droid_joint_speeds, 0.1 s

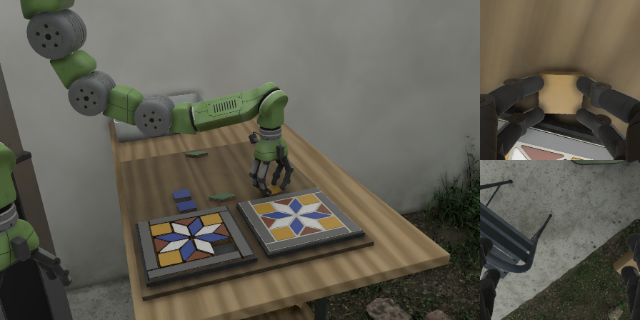R joints 11 -28 87 59 106 163 5, 446 -267 137, 0 0 -100, 0 100 0, 126, tips 18 -74 147, 18 74 147, -18 74 147, -18 -74 147. L joints 27 22 34 46 135 128 -8, 553 437 38, 0 0 -100, 43 90 0, 31, tips 19 23 146, 18 -24 146, -18 -24 146, -18 25 146. Torso joints 746. Base. Camera 1056 -575 630, -47 78 -41, 87 49 -5

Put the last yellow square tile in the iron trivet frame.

[0.00, -0.01, 0.00, 0.00, 0.00, 0.00, 0.00, 0.00, 0.000, 0.000, 0.000, 0.000, 0.000, 0.000, 0.000, 0.000, 0.000, 0.000, 0.000, 0.000, -0.08, -0.12, 0.31, 0.01, -0.24, 0.37, -0.25, 0.88, 0.000, -0.010, -0.005, 0.000, 0.011, -0.005, 0.000, 0.011, -0.005, 0.000, -0.010, -0.009, 0.000, 0.000, 0.000, 0.00]
